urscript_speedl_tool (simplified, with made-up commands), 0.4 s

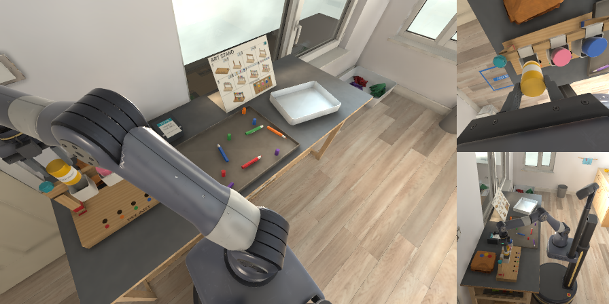R -478 468 298, 10 99 -11, 78 -1 63, 47. Base. Camera 784, 0 80 60, 100 0 0

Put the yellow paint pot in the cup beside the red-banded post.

speedl(in_tool([0.007, -0.008, 0.037, 0.00, 0.00, 0.00]), a=5)
rq_move(159)
set_base([0.000, 0.000, 0.000])
